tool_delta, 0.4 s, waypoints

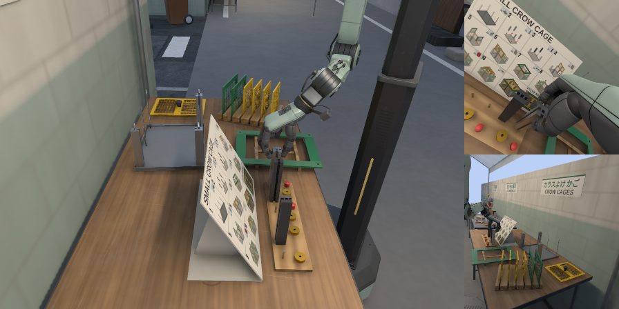R 157 577 896, 0 100 0, -100 0 1, 25, tips 20 33 149, 31 78 150, 8 76 151, -13 48 79. Base. Camera 737, 1 55 84, 100 -3 0

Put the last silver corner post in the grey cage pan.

R500500494500500500483t501517495i499493498m500491497r500500496 B500500500
